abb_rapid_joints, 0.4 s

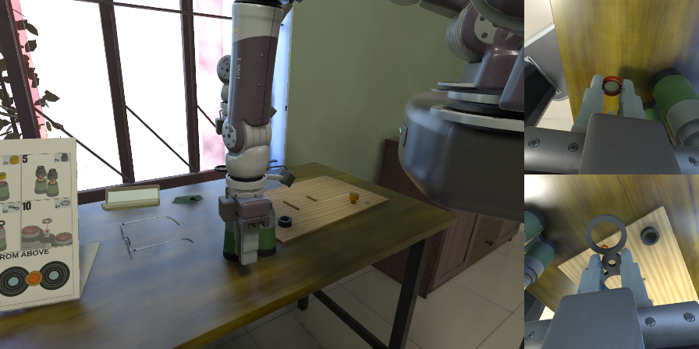R joints -7 55 11 79 0 35 -37, 528 -130 159, -1 0 -100, 70 -72 0, 22. L joints -20 42 45 86 0 7 72, 376 72 64, 0 0 -100, 78 -62 0, 22. Torso joints 789. Base. Camera 133 481 382, 44 -84 -33, -88 -47 3
T_ROB_R: MoveAbsJ [-7.3,54.9,11.0,79.5,-0.2,35.0,-36.6], vmax, fine, tool0;
T_ROB_R: g_MoveTo 22.5;
T_ROB_L: MoveAbsJ [-20.4,42.5,44.6,86.1,0.0,6.8,71.7], vmax, fine, tool0;
T_ROB_L: g_MoveTo 21.5;
Set_torso [788.7];
Set_base [0.0,0.0,0.0];

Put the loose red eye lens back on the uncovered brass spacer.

T_ROB_R: MoveAbsJ [-7.3,55.0,10.9,79.4,-0.2,35.1,-36.6], vmax, fine, tool0;
T_ROB_R: g_MoveTo 0.0;
T_ROB_L: MoveAbsJ [-22.9,33.9,38.1,88.3,0.1,20.1,73.3], vmax, fine, tool0;
T_ROB_L: g_MoveTo 1.4;
